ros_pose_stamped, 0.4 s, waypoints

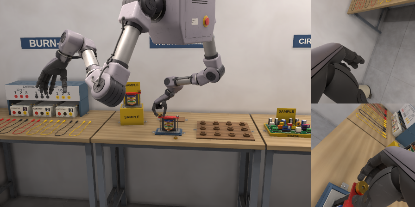R 393 -363 116, -1 -2 -100, 92 40 -1, 28, tips 15 25 125, 22 68 125, 5 68 125, -11 40 66, -27 38 59. L 360 395 415, -16 28 -95, -99 -2 16, 96, tips 15 12 123, 26 -105 124, 5 -106 125, -16 -106 122, -40 -102 103. Base. Camera -731 1126 686, 59 -76 -26, -79 -61 -2
right_pose: {position: {x: 0.3932, y: -0.3633, z: 0.1160}, orientation: {x: 0.547, y: 0.837, z: -0.009, w: 0.002}}
right_gripper: {position: 0.0284}
right_thumb: {thumb_x: 0.0152, thumb_y: 0.0250, thumb_z: 0.1247}
right_index: {index_x: 0.0224, index_y: 0.0684, index_z: 0.1254}
right_middle: {middle_x: 0.0050, middle_y: 0.0685, middle_z: 0.1251}
right_ring: {ring_x: -0.0113, ring_y: 0.0398, ring_z: 0.0661}
right_little: {little_x: -0.0270, little_y: 0.0376, little_z: 0.0593}
left_pose: {position: {x: 0.3603, y: 0.3951, z: 0.4146}, orientation: {x: -0.696, y: 0.699, z: 0.159, w: 0.042}}
left_gripper: {position: 0.0960}
left_thumb: {thumb_x: 0.0150, thumb_y: 0.0120, thumb_z: 0.1231}
left_index: {index_x: 0.0259, index_y: -0.1054, index_z: 0.1244}
left_middle: {middle_x: 0.0050, middle_y: -0.1062, middle_z: 0.1253}
left_ring: {ring_x: -0.0161, ring_y: -0.1064, ring_z: 0.1217}
left_little: {little_x: -0.0397, little_y: -0.1020, little_z: 0.1032}
base: {forward: 0.0000, left: 0.0000, turn_left: 0.000}

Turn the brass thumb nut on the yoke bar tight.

right_pose: {position: {x: 0.3940, y: -0.3636, z: 0.1173}, orientation: {x: 0.140, y: 0.990, z: -0.004, w: 0.001}}
right_gripper: {position: 0.0283}
right_thumb: {thumb_x: 0.0152, thumb_y: 0.0251, thumb_z: 0.1247}
right_index: {index_x: 0.0223, index_y: 0.0686, index_z: 0.1254}
right_middle: {middle_x: 0.0050, middle_y: 0.0678, middle_z: 0.1251}
right_ring: {ring_x: -0.0114, ring_y: 0.0400, ring_z: 0.0658}
right_little: {little_x: -0.0272, little_y: 0.0374, little_z: 0.0589}
left_pose: {position: {x: 0.3606, y: 0.3950, z: 0.4147}, orientation: {x: -0.696, y: 0.699, z: 0.159, w: 0.042}}
base: {forward: -0.0001, left: 0.0000, turn_left: 0.000}
